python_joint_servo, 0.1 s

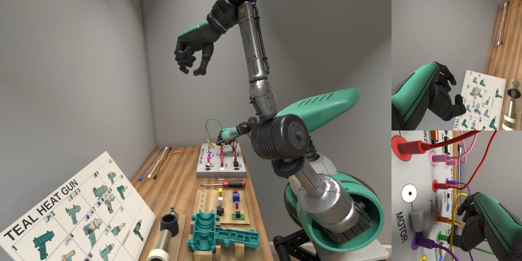R joints 144 133 -92 139 73 -68 -39, 387 -513 85, 39 -62 -68, 87 48 6, 13, tips 18 28 107, 18 67 108, 6 43 74, -10 40 67, -22 40 58. L joints 156 12 -43 44 68 -116 -15, 479 134 508, 34 20 -92, -72 68 -12, 13, tips 17 -27 107, 17 -66 107, 6 -44 75, -10 -40 66, -21 -39 59. Torso joints 120. Base. Camera 403 765 536, 10 -96 -27, -99 -9 -5
right.servo_j([2.506, 2.319, -1.608, 2.417, 1.280, -1.183, -0.689])
right.gripper.move(0.013)
right.move_thumb(0.018, 0.028, 0.107)
right.move_index(0.018, 0.067, 0.108)
right.move_middle(0.006, 0.043, 0.074)
right.move_ring(-0.010, 0.040, 0.067)
right.move_little(-0.022, 0.040, 0.058)
left.servo_j([2.719, 0.204, -0.751, 0.759, 1.181, -2.017, -0.254])
left.gripper.move(0.013)
left.move_thumb(0.017, -0.027, 0.107)
left.move_index(0.017, -0.066, 0.107)
left.move_middle(0.006, -0.044, 0.075)
left.move_ring(-0.010, -0.040, 0.066)
left.move_little(-0.021, -0.039, 0.059)
torso.move(0.120)
base.move(0.000, 0.000, 0.000)

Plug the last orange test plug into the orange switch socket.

right.servo_j([2.532, 2.211, -1.501, 2.371, 1.348, -1.296, -0.653])
right.gripper.move(0.012)
right.move_index(0.017, 0.067, 0.108)
right.move_middle(0.006, 0.044, 0.074)
left.servo_j([2.714, 0.206, -0.751, 0.764, 1.182, -2.017, -0.252])
left.move_index(0.017, -0.067, 0.107)
left.move_middle(0.006, -0.043, 0.075)
